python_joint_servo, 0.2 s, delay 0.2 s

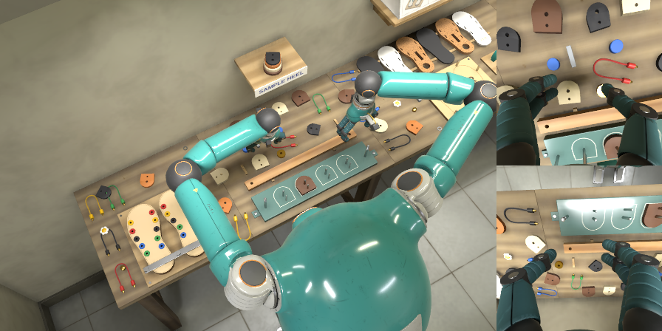R joints 77 92 -49 128 100 -90 -34, 380 -299 151, 0 0 -100, -2 100 0, 68, tips 0 -43 145, 12 42 147, -12 42 147. L joints 107 32 -83 91 -103 76 -20, 518 -43 73, 25 -5 -97, -26 -97 -2, 66, tips 0 42 145, 12 -41 146, -12 -41 147. Torso joints 434. Base. Camera -219 316 1475, 44 -17 -88, -47 -88 -6
right.servo_j([1.349, 1.612, -0.850, 2.236, 1.738, -1.564, -0.594])
right.gripper.move(0.068)
right.move_thumb(0.000, -0.043, 0.145)
right.move_index(0.012, 0.042, 0.147)
right.move_middle(-0.012, 0.042, 0.147)
left.servo_j([1.869, 0.551, -1.440, 1.588, -1.800, 1.334, -0.352])
left.gripper.move(0.066)
left.move_thumb(0.000, 0.042, 0.145)
left.move_index(0.012, -0.041, 0.146)
left.move_middle(-0.012, -0.041, 0.147)
torso.move(0.434)
base.move(0.000, 0.000, 0.000)

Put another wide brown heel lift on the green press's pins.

left.servo_j([1.831, 0.533, -1.450, 1.262, -1.857, 1.173, -0.725])
left.gripper.move(0.063)
left.move_thumb(0.000, 0.041, 0.145)
left.move_middle(-0.012, -0.040, 0.147)
